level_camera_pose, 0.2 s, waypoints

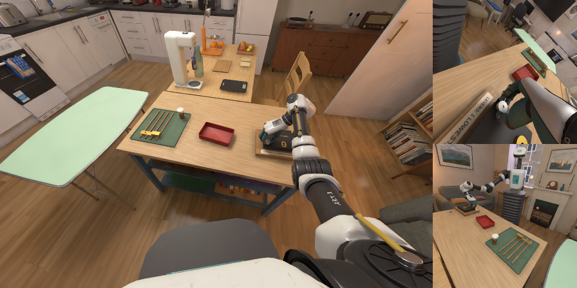R 273 587 483, 0 100 0, -100 0 -5, 20, tips 16 28 125, 24 64 126, 6 62 124, -11 43 56, -22 42 51. Base. Head -8 49. Camera 1425, 0 79 62, 100 0 0
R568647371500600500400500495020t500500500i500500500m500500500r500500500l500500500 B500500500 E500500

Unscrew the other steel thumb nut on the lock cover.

R568647371500600500400500496027t500497500i500506500m500505500l501499501
